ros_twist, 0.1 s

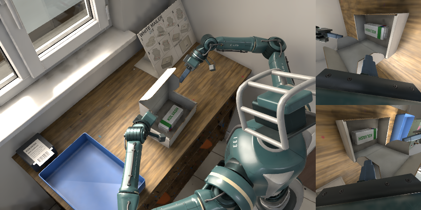R 500 -138 179, 17 66 -74, -26 75 61, 0. L 470 112 179, 32 -73 -61, 18 68 -71, 0. Base. Camera 16 599 1185, 38 -45 -81, -76 -65 0

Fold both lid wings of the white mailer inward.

right_twist: {linear: {x: 0.024, y: -0.186, z: 0.016}, angular: {x: 0.21, y: -0.06, z: 0.00}}
right_gripper: {position: 0.004}
left_twist: {linear: {x: -0.020, y: 0.191, z: 0.021}, angular: {x: 0.19, y: 0.13, z: 0.22}}
left_gripper: {position: 0.000}
cmd_vel: {linear: {x: 0.000, y: 0.000}, angular: {z: 0.00}}
